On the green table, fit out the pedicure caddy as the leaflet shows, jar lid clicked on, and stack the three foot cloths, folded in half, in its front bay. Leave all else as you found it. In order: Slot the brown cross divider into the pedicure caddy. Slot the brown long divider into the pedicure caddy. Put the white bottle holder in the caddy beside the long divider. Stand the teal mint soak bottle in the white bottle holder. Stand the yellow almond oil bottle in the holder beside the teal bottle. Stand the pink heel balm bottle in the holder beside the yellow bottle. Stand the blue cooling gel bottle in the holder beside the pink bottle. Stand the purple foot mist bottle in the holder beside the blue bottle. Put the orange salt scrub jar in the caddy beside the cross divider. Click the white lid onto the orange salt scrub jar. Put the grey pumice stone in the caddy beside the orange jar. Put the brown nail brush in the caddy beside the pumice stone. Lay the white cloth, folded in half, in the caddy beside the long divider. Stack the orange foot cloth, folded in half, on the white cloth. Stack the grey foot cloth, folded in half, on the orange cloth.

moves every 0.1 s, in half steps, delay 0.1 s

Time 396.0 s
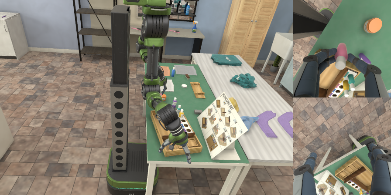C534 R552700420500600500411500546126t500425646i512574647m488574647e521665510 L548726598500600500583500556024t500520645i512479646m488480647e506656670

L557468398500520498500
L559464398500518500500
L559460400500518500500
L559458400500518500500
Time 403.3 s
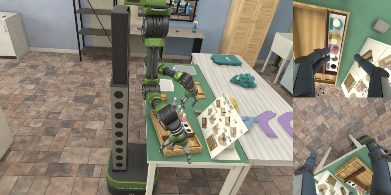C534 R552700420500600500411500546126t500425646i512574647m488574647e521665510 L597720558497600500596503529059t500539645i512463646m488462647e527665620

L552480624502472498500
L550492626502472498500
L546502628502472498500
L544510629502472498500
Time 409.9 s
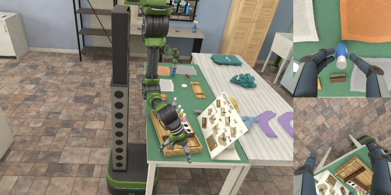C534 R552699420500600500411500546126t500425646i512574647m488574647e521665510 L594744750500600500508500600034t500526646i512475647m488475647e546654668

Lt500495500i500505500m500505500
Lt500495500i500505500m500505500
Lt500500499i500500499m500502500
Lt500495498i500503499m500503499
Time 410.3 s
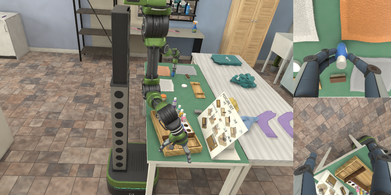C534 R552699420500600500411500546126t500425646i512574647m488574647e521665510 L594744750500600500508500600026t500522646i512479647m488479647e546654668

Lt500490496i500507497m500507497
Lt500486495i500510497m500510497
Li500510497
hold
Lm500510497
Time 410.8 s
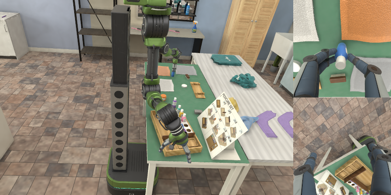C534 R552699420500600500411500546126t500425646i512574647m488574647e521665510 L594744750500600500508500600024t500520645i512479646m488480647e546654668

L498488498
L498472498i500510497
L504458490
L513448476500502500500
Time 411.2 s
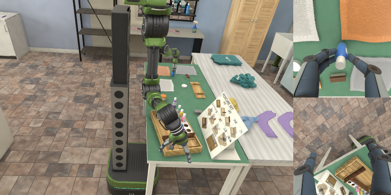C534 R552699420500600500411500546126t500425646i512574647m488574647e521665510 L594742750500600500508500600024t500520645i512479646m488480647e546654668

L530450455498506502500
L544458430498508502500
L553468412498512502500
L557476400498512502500
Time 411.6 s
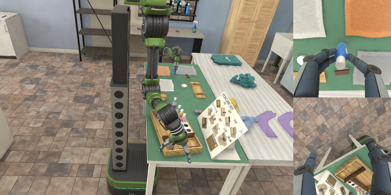C534 R552699420500600500411500546126t500425646i512574647m488574647e521665510 L598735745500600500510500600024t500520645i512479646m488480647e544657662

L556480394498514502500
L554486392498514502500
L550490388498514500500
L546492388500514500500
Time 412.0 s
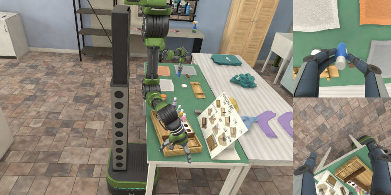C534 R552700420500600500411500546126t500425646i512574647m488574647e521665510 L607732728498600500517501599024t500520645i512479646m488480647e543660653

L542494384500514498500
L540496385500516498500
L538496385500516498500
L534498383500516500500
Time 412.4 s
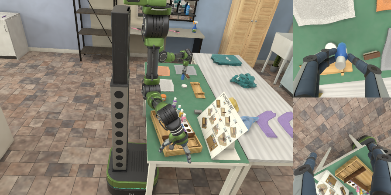C534 R552700420500600500411500546126t500425646i512574647m488574647e521665510 L615731710499600500525500597024t500520644i512479646m488480647e541662645

L530500381498516500500
L528500381498518500500
L524500381498518498500
L520498381500518498500
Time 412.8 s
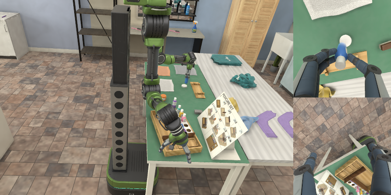C534 R552700420500600500411500546126t500425646i512574647m488574647e521665510 L620731691499600500534500594024t500520644i512479646m488480647e537664639

L516498379498518498500
L512498378498518500500t500489497m500511496
L510496380498520500500
L506494380498520502500
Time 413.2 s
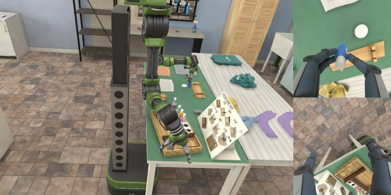C534 R552700420500600500411500546126t500425646i512574647m488574647e521665510 L624731672499600501543500590024t500520645i512479646m488480647e534665634

L502492380498520500500
L498492378498520502500
L496490378498520500500
L496486378498520502500
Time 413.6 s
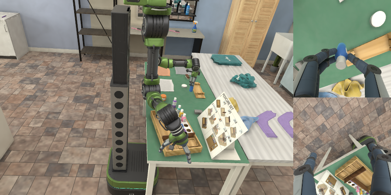C534 R552700420500600500411500546126t500425646i512574647m488574647e521665510 L625730652499600501553500585024t500520645i512480646m488480646e530665631

L494484380498520500500
L492482380498522502500
L490480380498522502500
L490478380498522500500
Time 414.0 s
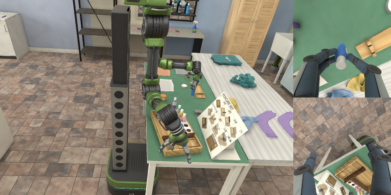C534 R552700420500600500411500546126t500425646i512574647m488574647e521665510 L624728633498600501562501578024t500520645i512480646m488480646e529665629

L490476382498522500500
L490474382498522500500
L490470382498520500500
L490466382498520500500
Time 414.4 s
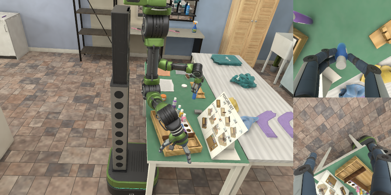C534 R552700420500600500411500546126t500425646i512574647m488574647e521665510 L623724613498600501571501570024t500520645i512480646m488480646e529665627

L490464384498520498500
L490462384498522498500
L488462386496522498500
L486460386496522498500
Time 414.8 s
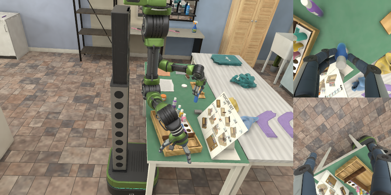C534 R552700420500600500411500546126t500425646i512574647m488574647e521665510 L622719594499600501579500562024t500520645i512480646m488480646e532665624

L482460387496520498500
L480460387496520498500
L476462387496520498500
L472464389496520498500
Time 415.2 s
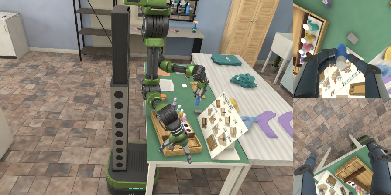C534 R552700420500600500411500546126t500425646i512574647m488574647e521665510 L620713576500600499585500552024t500520645i512480646m488480646e535664618

L464468389498522498500
L458472389498522500500
L448480392498524500500
L440488396498524500500
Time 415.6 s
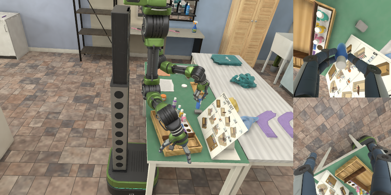C534 R552700420500600500411500546126t500425646i512574647m488574647e521665510 L615708558501600498591500542024t500521645i512480646m488480646e537662612

L433504404498524502500
L425518413498522502500
L421534429500522504500
L422548447500520504500
